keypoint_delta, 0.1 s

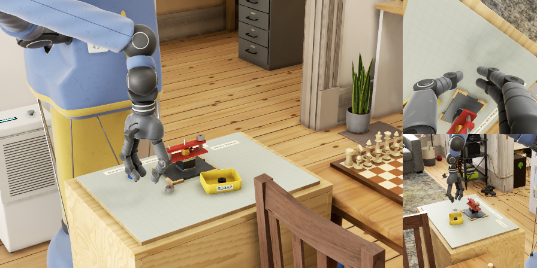R -157 822 1588, 0 100 -1, -86 0 51, 27, tips 0 -25 176, 15 24 178, -15 24 178. Camera 894, -1 41 91, 100 1 0

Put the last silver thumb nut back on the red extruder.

R540501504506499502495499499t500499500m500500500
